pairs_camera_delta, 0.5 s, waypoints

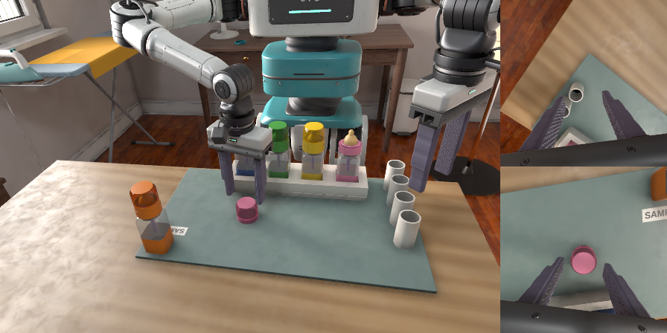R -11 60 771, 7 83 56, -87 -21 43, 68. L 301 13 565, 8 83 56, -82 37 -44, 64. Base. Camera 558, -7 -83 -56

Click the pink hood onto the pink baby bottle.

R: position x=+3 y=+29 z=+20 rotation rx=+0.0 ry=+0.0 rz=+0.0 | L: position x=+0 y=+0 z=+0 rotation rx=+0.0 ry=+0.1 rz=+0.0 | base forward=+0 left=+0 turn_left=+0.0
